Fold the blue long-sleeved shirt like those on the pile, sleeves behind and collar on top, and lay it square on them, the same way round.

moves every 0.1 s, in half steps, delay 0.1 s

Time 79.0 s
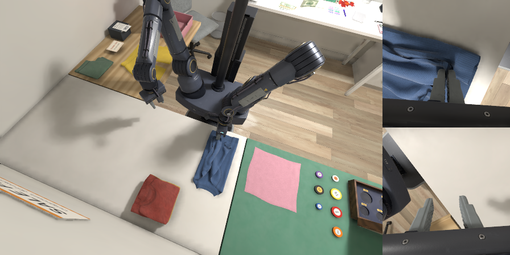C561 R469682382511599509423514438041e472590447 L549712350496598482522518596003e599592365

L499498498500500500519
L503496500
L501496502500500500517
L501496502
L500494500
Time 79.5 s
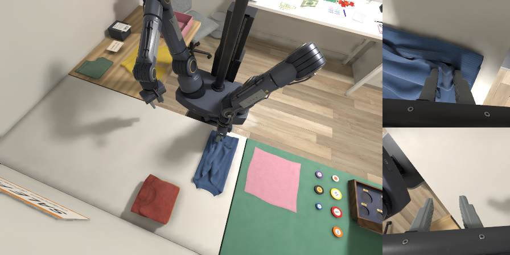C561 R469682382511599509423514438041e472590447 L549712350496598483522517596024e599592365

L503488500502500499500
L503480500503500498504
L501468502506500498500
L502460503509500499500
L502470503
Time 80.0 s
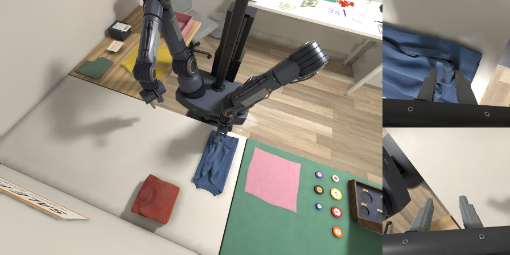C561 R469682382511599509423514438041e472590447 L549707350497599486522514596028e604591369

hold
hold
hold
hold
R512500499498498501500 L506494501500502500500
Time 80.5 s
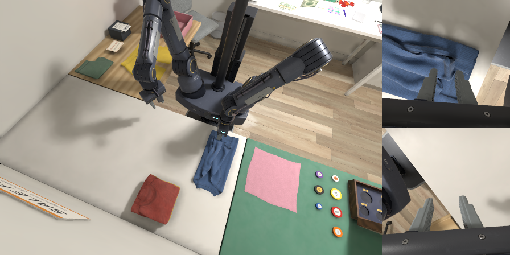C561 R469682382511599509423514438041e472590447 L549704350497599488522512597028e605591369

R524500495498496501500 L510490500502504499503
R539500489498492501500 L516484498
R550502484497488502497 L518480497503504500500
R561504479497484502500 L519480496504504499500
R571506476497484502500 L520482498504506499504
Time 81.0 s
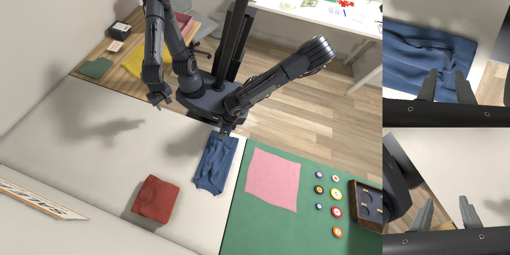C561 R479682379508599508428511431041e471590445 L553700349497600490525510596031e610591374

R578508474497482502500 L520486498504506499500
R579510476495482503500 L522490499
R577510477495484503500 L523494498503504498500
R577512477497484502500 L523496498503506498500
R579512476495484503500 L525498497504506499500
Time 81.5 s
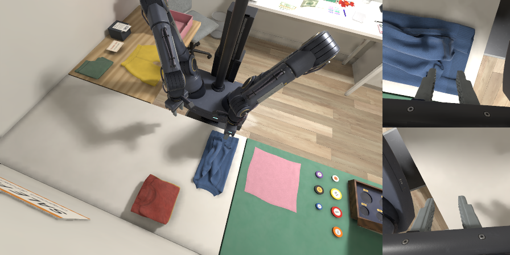C561 R498685372504600506439507421038e470590433 L558698348498600494530506595032e614590378

R577514477494486502497 L525500497504504499500
R580516478494484502500 L528500498505504497500
R580518478494484502500 L528502498505504497503
R577520480494486502500 L526502499504504499500
R575522481496488501500 L526502499504504499500
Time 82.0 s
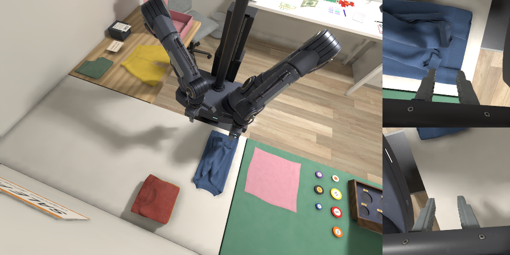C561 R518690366501600502450502413035e475592418 L565699347499600498534502594032e616590380

R575524481497488502500 L524502500503504498500
R574526480497488502500 L522504499502504499500
R569530480497490500500 L520508501500504500500
R566534483499492498500 L520510501500504500500
R554536483499494498500 L517514500
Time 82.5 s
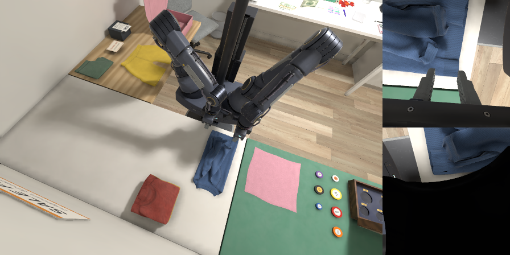C561 R537698361500600500459500409035e485596401 L570701347500600500537500593035e618590382

R545534488 L514518500500504500500
R531528492500498500500 L510518500
R523518494500498500500 L507514503
R510510497
L501502502
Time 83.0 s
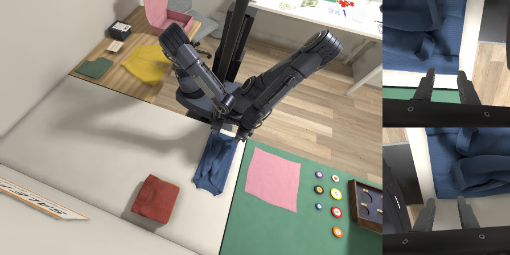C561 R545704359499600500461500408035e491600393 L573705347499600500539500592035e617590380

hold
R500498503
hold
hold
R498498501
R497498502 L497498502
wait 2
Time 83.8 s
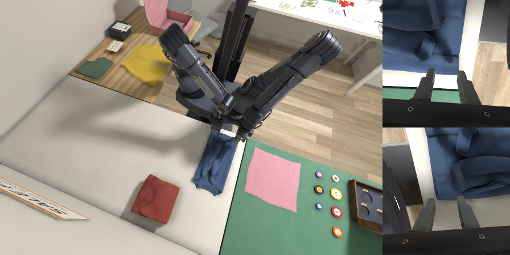C561 R544704359500600500461500408035e491600393 L573705347500600500539500592035e617590380

hold
R501506502 L500506503
R500514500 L501514502
R500524500 L501524502
R500532500 L501530502
R500536500 L502534503
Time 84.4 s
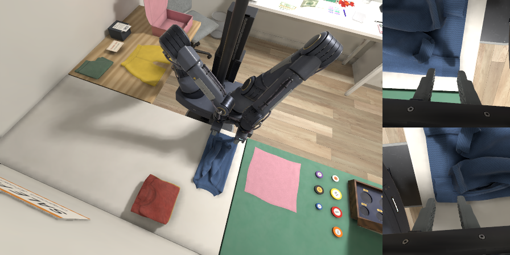C561 R545708358500600500461500408035e493601391 L573708347500600500539500592035e616591375

R498536501e504516478 L502534503
R500528503 L500526503
R500520503 L498518501499500498497
L498508501499502498508
L500504503
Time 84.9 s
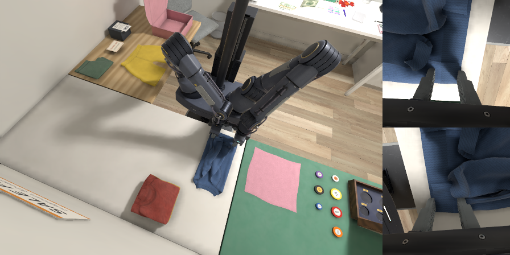C561 R545715358500600500461500408034e494604387 L573715347500600500539500592032e613593369

hold
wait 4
R500502503500500500490 L500504503500500500494
R500502503500500500490
R500502503500500500490
hold
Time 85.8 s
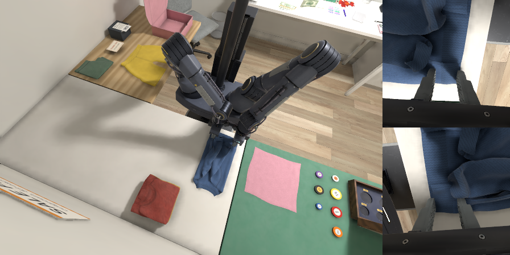C561 R545715358500600500461500408034e494604387 L573715347500600500540500592027e613593369

hold
R498502501500500500504
R498502501500500500497 L500506500500500500494
R497502500 L499506498
R497502495500500500490 L498504497500500500494
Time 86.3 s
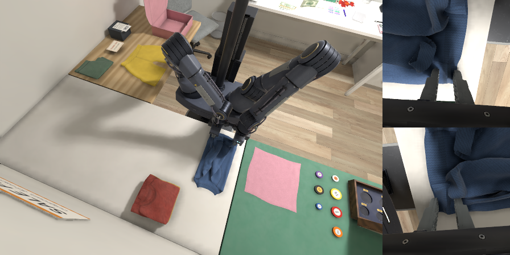C561 R545715358500600500461500408022e494604387 L573715346500600500540500592022e613593369

R497502495 L497504495
R497502495501500502497 L497506495498500501494
R495502496 L497506495
R495502496500500500495 L498504494500500500496
R494502495 L497506492
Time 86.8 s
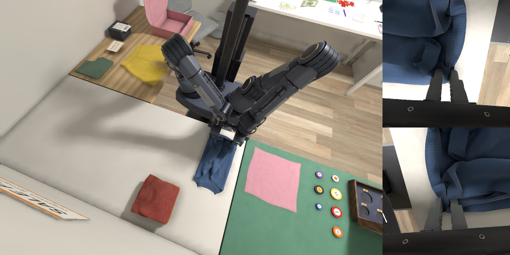C561 R544715357500600500461500408005e493605387 L572715345500600500540500592007e613593368

R495502493500500500495 L498506494
R497502495 L497504495
R497502495 L497506495
L497506495
R496502498
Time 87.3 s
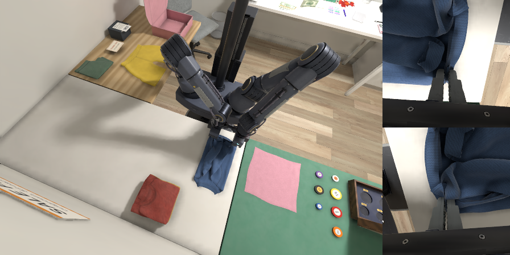C561 R543715355500600500461500408003e493605386 L572715344500600500539500592007e612594367

hold
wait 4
R497488500 L499492498
R496476498 L498480497
R497466495 L497470495
R497462495 L495462493
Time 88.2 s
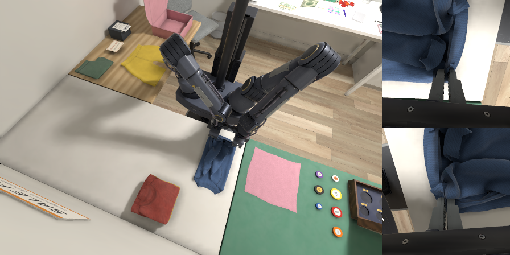C561 R543712354500600500461500408003e491604388 L571712343500600500540500592006e613593370

R495460493 L496460491
R494458487 L495458489
R491458484 L492458486
R490458483 L490458483
R489458478 L489456478
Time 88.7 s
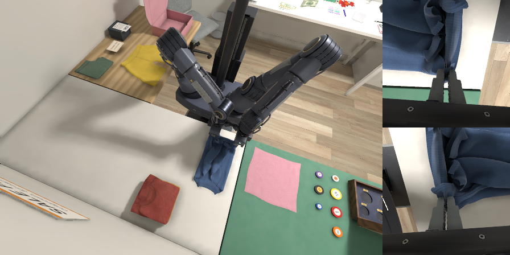C561 R541702351500600500461500408003e488601392 L570702339500600500539500592006e616591376

R488458476 L488458476
R488458472 L486458470
R485458469 L484460467
R483462463502500499500 L483462463502500499500
R482466461 L482466461
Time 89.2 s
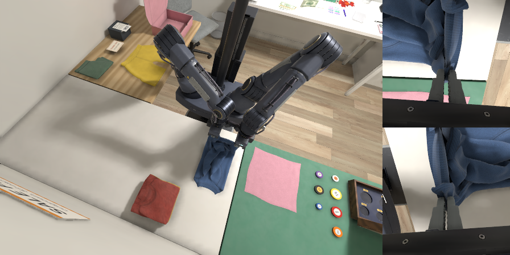C561 R538691343500600500461500408003e486601393 L567692332500600500540500592006e615591375

R480470458 L480468458503500500500
R479470456500500500500 L479470456502500499500
R478476455503500500500 L479476453502500499500
R477480450 L478480452502500499500
R477486450503500498500 L477486450503500498500
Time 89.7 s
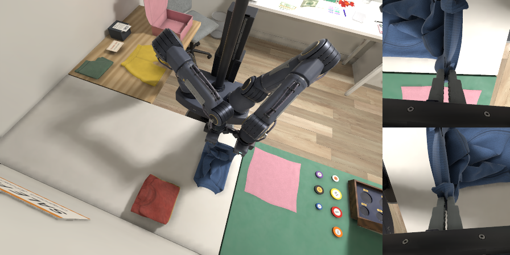C561 R533684332501600503461503408003e486604388 L562684320501600503539497592006e611593367

R477490450503500498500 L476490449503500498500
R476496449 L476496449503500498500
R476500449503500500500 L477500450504500499500
R476506449504500499500 L477506450506500498500
R477510450505500497500 L477510450505500497500
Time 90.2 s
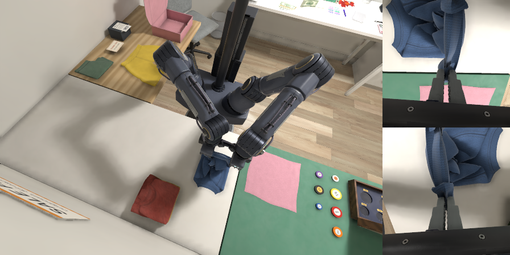C561 R527683318502600506461506408003e487612380 L556683306502600507539493592006e604599355

R478514452503500498500 L478514452505500497500
R478518455503500498500 L479518453505500497500
R480524458504500499500 L482524457506500498500
R481528459504500499500 L481528459
R485530464503500498500 L482530464503500498500
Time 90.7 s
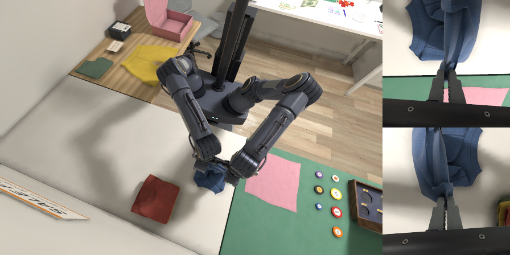C561 R522688305504599510461511409003e490623371 L551688294505599513539486591006e596608343

R485530469503500498500 L484530467505500497500
R485534469503500498500 L485534472
R486536473503500498500 L489534474503500498500
R489536478 L489536478503500498500
R489536481502500499500 L491536480
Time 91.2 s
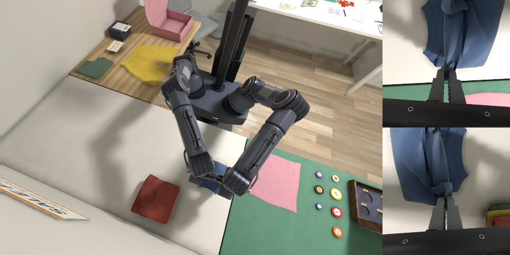C561 R519696297506599514461515409003e494635364 L547697285507598517539482590006e589618334

R491536484503500500500 L491536484502500499500
R494536487 L492534486
R496534491502500499500 L493534490502500499500
R495532493 L495532493
R495530496 L497530495
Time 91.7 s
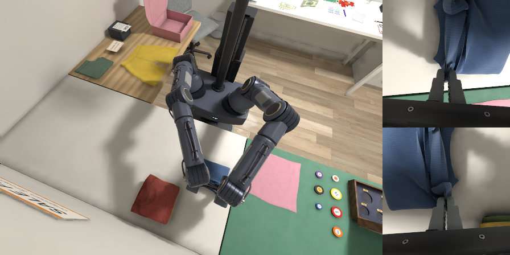C561 R517706292506599516462517409003e497645360 L545706281508598519539480590006e585625330

R496526498 L498526497
R498516501 L498514501
R500506503 L500506503
L500498503500500500500
hold
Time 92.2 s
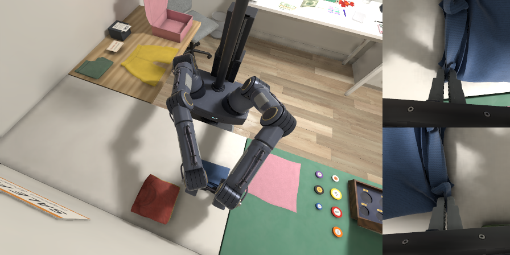C561 R517711292506599515461517409003e497647360 L545711280508598519539480590006e585627329

hold
R500496503500500500513 L500498503498500501510
R500496503497500502527 L500496503497500502524
R500498503492500503500 L500496503491500504500
R498498504488500504535 L500498503485500506530
R498498504486500505500 L500498503483500507500
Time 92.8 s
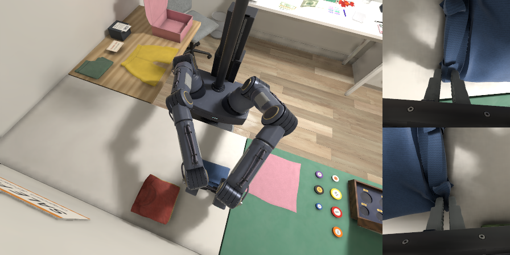C561 R517710291505599512461513409022e495643361 L545711280506599515539484591029e587624330

R501498504486500508500 L501500502483500507500e524482510
R500500503486500508500 L500500500483500507500
R500502503486500505500 L498500501486500508500
R497500500488500504500 L497500500487500506500
R497500495491500504500 L497500495489500505500
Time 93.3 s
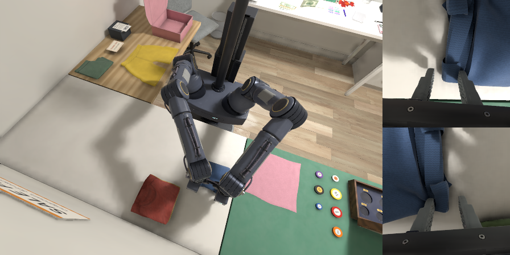C561 R516711292500600500461500408038e491634365 L545711280500600501540499592037e592619334

R494500487489500505500e496500501 L494500487488500504500
R493500483486500505500 L490498483486500505500
R491498480486500505500 L488498479487500506500
R488496479486500505500 L489498478487500506500
R488498476489500505500 L489500478489500505500
